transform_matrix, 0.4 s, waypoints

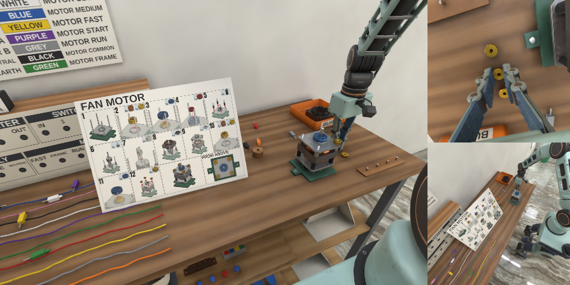R 448 -317 26, 0 0 -100, -1 100 0, 18. Base. Camera 16 244 489, 77 -24 -59, -33 -94 -6
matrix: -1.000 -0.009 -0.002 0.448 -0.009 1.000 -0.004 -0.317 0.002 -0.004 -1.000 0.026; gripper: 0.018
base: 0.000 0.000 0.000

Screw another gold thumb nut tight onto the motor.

matrix: -0.894 -0.448 0.001 0.446 -0.448 0.894 0.000 -0.283 -0.001 -0.001 -1.000 0.135; gripper: 0.009
